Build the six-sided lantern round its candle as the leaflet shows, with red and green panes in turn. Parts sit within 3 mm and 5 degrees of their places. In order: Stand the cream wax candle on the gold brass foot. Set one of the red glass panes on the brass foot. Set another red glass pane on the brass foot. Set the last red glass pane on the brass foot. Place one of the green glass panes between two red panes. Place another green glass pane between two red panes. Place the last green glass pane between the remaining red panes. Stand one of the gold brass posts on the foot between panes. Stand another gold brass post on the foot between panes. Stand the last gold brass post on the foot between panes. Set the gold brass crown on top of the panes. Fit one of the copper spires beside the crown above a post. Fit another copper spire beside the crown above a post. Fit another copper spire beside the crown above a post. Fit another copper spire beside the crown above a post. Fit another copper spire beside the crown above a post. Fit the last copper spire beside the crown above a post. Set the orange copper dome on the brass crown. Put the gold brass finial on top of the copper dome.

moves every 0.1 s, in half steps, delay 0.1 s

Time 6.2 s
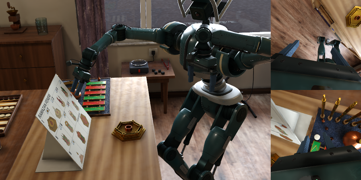C525 R412691648458587474448500585046e472632727 L560644559499600500444500583110e632606545

Re500504500
hold
R500500500
hold
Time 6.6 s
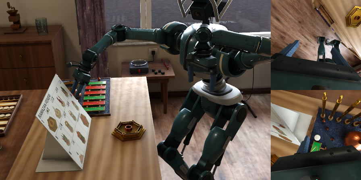C525 R412692648458587474448500585046e472633727 L560644559499600500444500583110e632606545

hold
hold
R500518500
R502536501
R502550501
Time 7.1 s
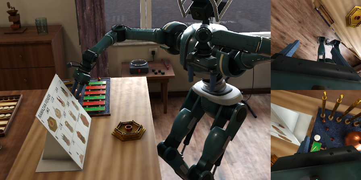C525 R412695648458587474448500585046e472634726 L560644559499600500444500583110e632606545

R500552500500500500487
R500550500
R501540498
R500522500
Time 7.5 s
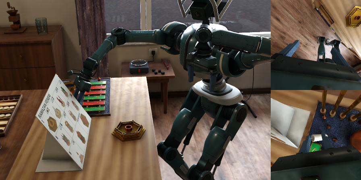C525 R412706648458587474448500585033e472638725 L560644559499600500444500583110e632606545

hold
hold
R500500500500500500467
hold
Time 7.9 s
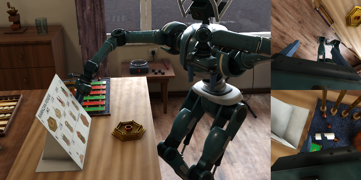C525 R412707648458587474448500585033e472639725 L560644559499600500444500583110e632606545

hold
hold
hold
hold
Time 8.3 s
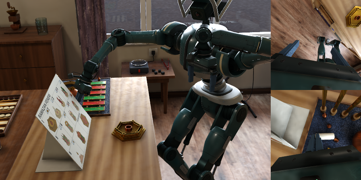C525 R412707648458587474448500585000e472639725 L560644559499600500444500583110e632606545

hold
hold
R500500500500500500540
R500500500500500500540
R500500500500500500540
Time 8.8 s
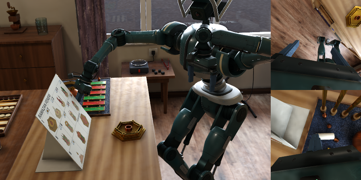C525 R412707648458587474448500585004e472639725 L560644559499600500444500583110e632606545

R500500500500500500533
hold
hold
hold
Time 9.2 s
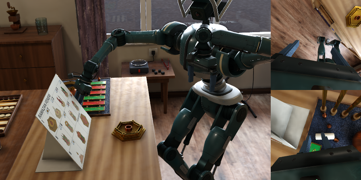C525 R412707648458587474448500585044e472639725 L560644559499600500444500583110e632606545

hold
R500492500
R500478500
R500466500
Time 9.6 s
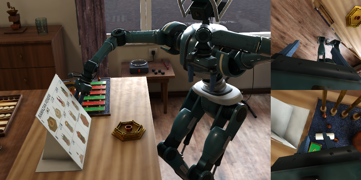C525 R412705648458587474448500585046e472638725 L560644559499600500444500583110e632606545

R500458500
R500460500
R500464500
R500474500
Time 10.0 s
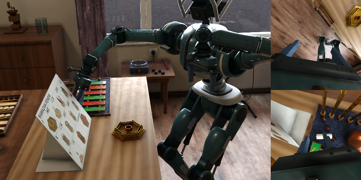C525 R412698648458587474448500585046e472636726 L560644559499600500444500583110e632606545

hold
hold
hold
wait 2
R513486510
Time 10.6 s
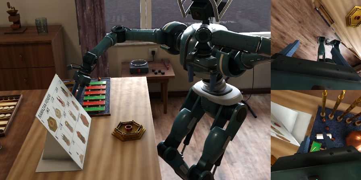C525 R412695648458587474448500585046e472634727 L560644559499600500444500583110e632606545

R528468519
R547446534e516474551
R561432542e524472564
R566430546e528474565
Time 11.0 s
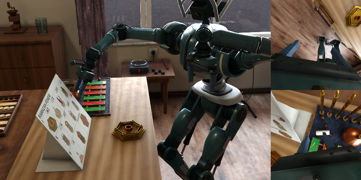C525 R418689652457587474448500585046e474631733 L560644559499600500444500583110e632606545

R562434544e529480558
R547450534e522492543
R531466522
R517484511
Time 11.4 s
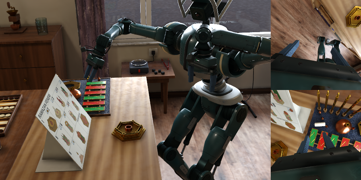C525 R430675661457586474448500585046e480628746 L560644559499600500444500583110e632606545

hold
R500500500
hold
hold
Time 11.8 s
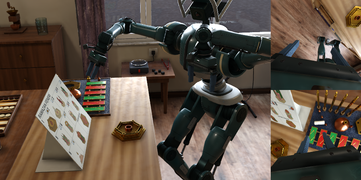C525 R432673662458587474448500585046e481627747 L560644559499600500444500583110e632606545

B502503499
B505508498
B506509498
hold
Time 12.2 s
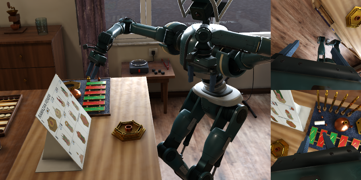C525 R432673661458587474448500585046e481627746 L559644558499600500445500583110e632606543

hold
hold
hold
hold
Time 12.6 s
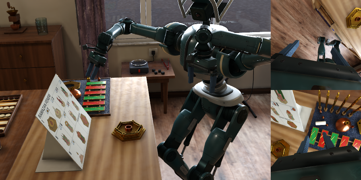C525 R432673660458587474448500585046e481627745 L559644556499600500445500583110e632606541

hold
R497502500498502499487
R490510497495510494500
R481522492488522486500
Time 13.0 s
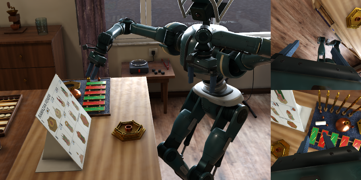C525 R432673660458587474449501586044e481627745 L559644556499600500445500583110e632606541

R470532489480538477500
R466536489475552468500
R464534487475560463500
R466534489477562462500
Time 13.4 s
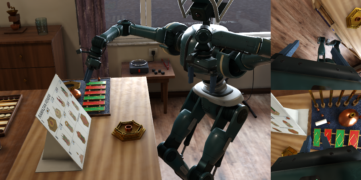C525 R426679658465590472474520595033e479629741 L559644556499600500445500583110e632606541

R469532488481564462500
R469532491484566462500
R469532491487568465500e483504454
R471534492491570465500
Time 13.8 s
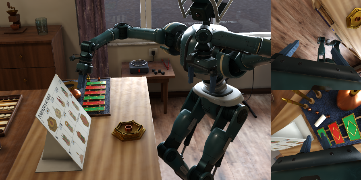C525 R419686656479593471528534590033e475632732 L559644556499600500445500583110e632606541

R469534491496570466500
R471538492499570469500
R474544495501564473500
R478546496502556478500
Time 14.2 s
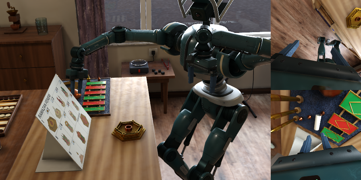C525 R413694654489596475576524560033e471634720 L559644556499600500445500583110e632606541

R487544497503536487500
R494536498501514496500
R500522500
R500506500
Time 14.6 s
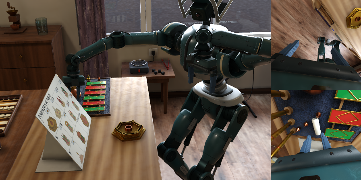C525 R410703653494598479592513536033e470638712 L559644556499600500445500583110e632606541

hold
hold
hold
R500514503
R502528504
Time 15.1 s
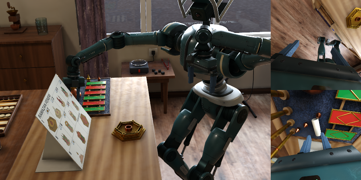C525 R410704653494597478592514536033e470639712 L559644556499600500445500583110e632606541

R500542503
R500544500
R500540500
R500530500
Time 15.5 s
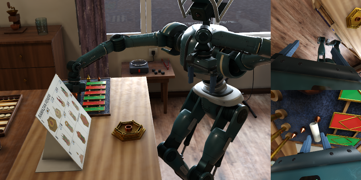C525 R410713654494597479592514537033e470643711 L559644556499600500445500583110e632606541

R500518500
hold
R500500500
R500500500500500500467
hold
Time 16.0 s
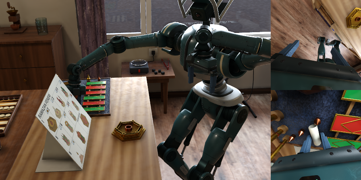C525 R410716654494597478592514537033e470645710 L559644556499600500445500583110e632606541

hold
hold
hold
hold
R500482500
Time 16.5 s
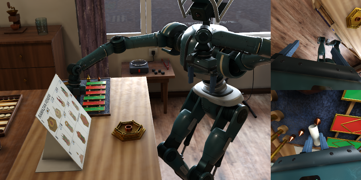C525 R410716654494597478592514537024e470645710 L559644556499600500445500583110e632606541

R503464500
R514456501500490500500
R533458503500474500500
R562464505500452500500
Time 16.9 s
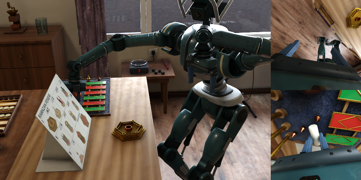C525 R411710654494597478591514539024e470642713 L559644556499600500445500583110e632606541

R588474505501434498500e508478555
R595484498500424497500e506484538
R593492491500420497500
R586496484500420497500
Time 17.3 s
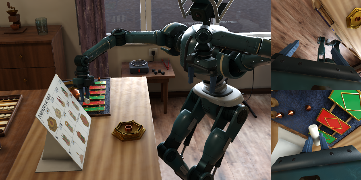C525 R427704654504598478565514574024e472637723 L559644556499600500445500583110e632606541

R580502476500420497500
R571502464500420497500
R564504454500422500500
R557506443500422500500
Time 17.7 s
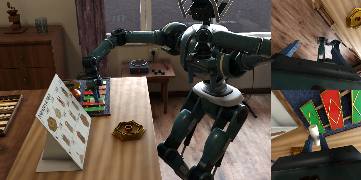C525 R446704647517597485505514599024e471638719 L559644556499600500445500583110e632606541

R552510437501422498500
R547516430501426498500e496506414
R538522428498432499500e502508413
R526530444497450500500
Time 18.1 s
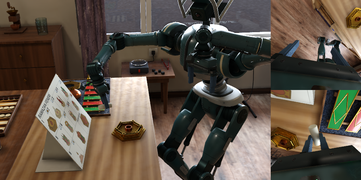C525 R456706635522597496457514589024e470640706 L559644556499600500445500583110e632606541

R515536468499468502500
R505536486500484500500
R501532496500496500500
R500520500
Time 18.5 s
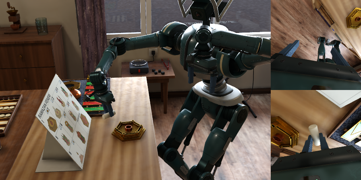C525 R459713627523597502434514574024e471643695 L559644556499600500445500583110e632605541

R500506500
hold
hold
R499502502
R500506500
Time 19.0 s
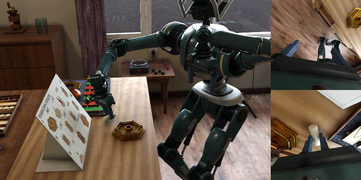C525 R459716627522597502434514574024e471644695 L559644556499600500445500583110e632605541

R500510500
R500512500
R500512500
R500510500
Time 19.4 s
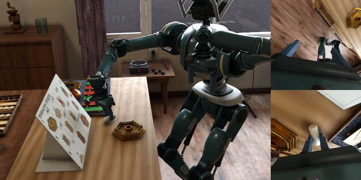C525 R459718627522597502434514574024e471645694 L559644556499600500445500583110e632605541

R500500500
hold
hold
hold
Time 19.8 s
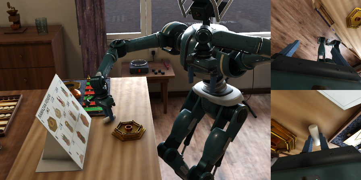C525 R459718627522597502434514574024e471646694 L559644556499600500445500583110e632605541

hold
hold
R500500500500500500515
hold
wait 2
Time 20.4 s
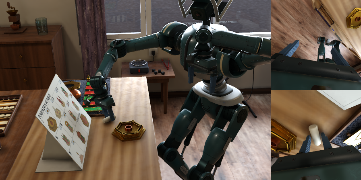C525 R459718627522597502434514574039e471646694 L559644556499600500445500583110e632605541

R500498500
R500482500
R500464500499500502500
R498458499493500509500
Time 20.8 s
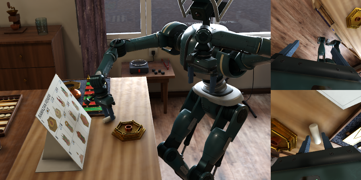C525 R459716627522597501434514574039e471645695 L559644556499600500445500583110e632605541

R497462498486502522504
R497468498479502534500
R497472498472502542500
R497474498468504544500
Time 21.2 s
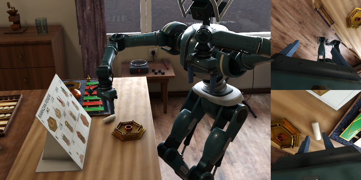C525 R459708626503599489433510573043e470639703 L559644556499600500445500583110e632605541

R497476498468504544500
R497480498470504545500
R497482498470504545500
R498490499473502538500
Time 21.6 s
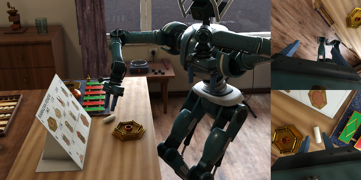C525 R458703626469590468433503574043e471637715 L559644556499600500445500583110e632605541

R498500496478502531500
R498514496487502520500
R498526499
R499520502498500503500
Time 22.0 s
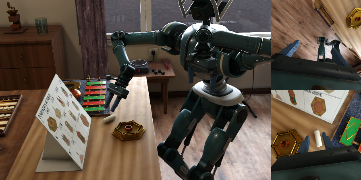C525 R458704625453577458434500575043e471641720 L559644556499600500445500583110e632605541

R499508502
R500500500500500500500
hold
hold
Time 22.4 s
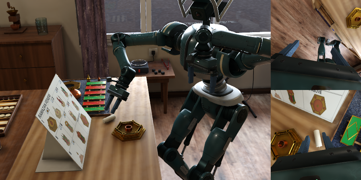C525 R458706625452577457434500575043e472643720 L559644556499600500445500583110e632605541

R500500500
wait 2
R497514500
R497528500
R497540500
R500544500500500500490
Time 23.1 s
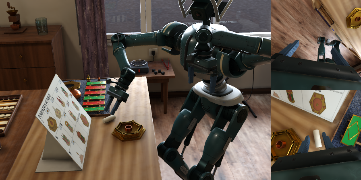C525 R457709625452577457434500575043e472644719 L559644556499600500445500583110e632605541

R500540500
R502532501
R500518500
R500506500
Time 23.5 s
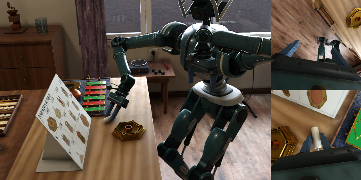C525 R457717625452577457434500575033e472649718 L559644556499600500445500583110e632605541

R500500500
R500500500500500500467
R500500500
hold
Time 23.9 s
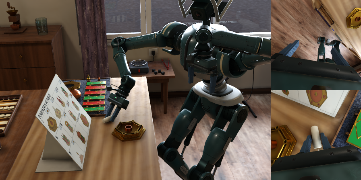C525 R457718625452577457434500575025e472649718 L559644556499600500445500583110e632605541

hold
hold
hold
R500482500e497484500
R500464500498502499500
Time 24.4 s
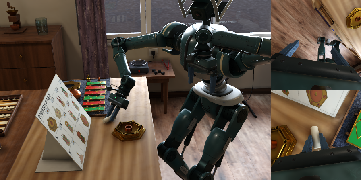C525 R457718625452577457434500575024e472649718 L559644556499600500445500583110e632605541

R502452497492508494500
R506452492484516488500
R515458481471532475500
R522462472460546464500
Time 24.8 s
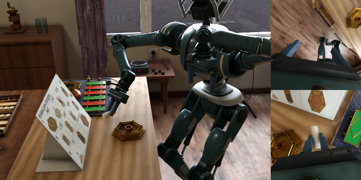C525 R458709625453576456438508578024e472645720 L559644556499600500445500583110e632605541

R527470468456550458500
R529474467456550456500
R529476467456552453500
R529478467457550451500
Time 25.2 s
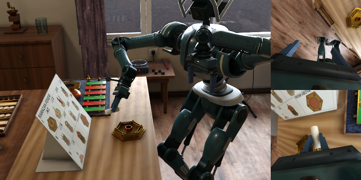C525 R463702618458574448477547585024e473650720 L559644556499600500445500583110e632605541

R529482467459550448500e505526491
R529482467461548446500
R529484467462548445500
R530486468466548443500
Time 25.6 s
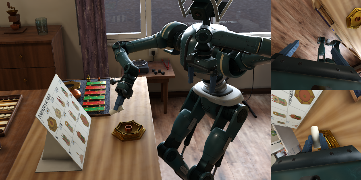C525 R469698611465571439529570565024e474656718 L559644556499600500445500583110e632605541

R527486468467546441500
R527488468468544440500
R527492468471544439500
R530494468474544436500
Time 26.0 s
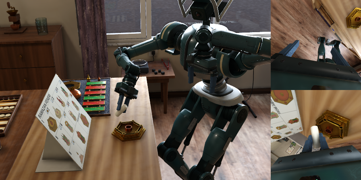C525 R475695604473568432575559530024e476664715 L559644556499600500445500583110e632605541

R529498469476544436500e516538479
R526502472480540438500
R520508478484532449500
R514516485488524460500
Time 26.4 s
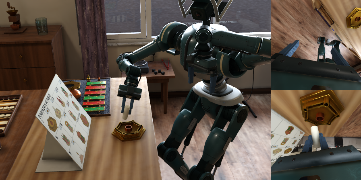C525 R481694597483566427598519494024e479673710 L559644556499600500445500583110e632605541

R508524493493514479500
R502530497
R500520500500500500500
hold
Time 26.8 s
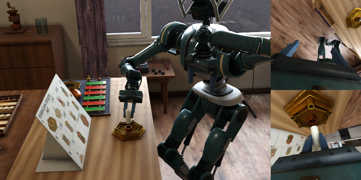C525 R483700595486564425598500482024e483679710 L559644556499600500445500583110e632605541

R500500500500500500500
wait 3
R500502500
R498504499
R497508500
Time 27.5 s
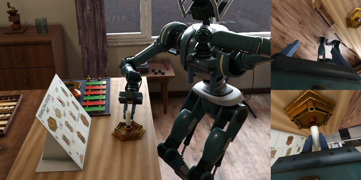C525 R483700595486564425598500482024e483679710 L559644556499600500445500583110e632605541

R499510502
R500512500
R500512500
R500512500
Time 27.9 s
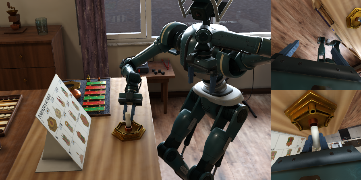C525 R483702595486564425598500482024e484680710 L559644556499600500445500583110e632605541

R500512500
R500512500
R500512500
R500510500
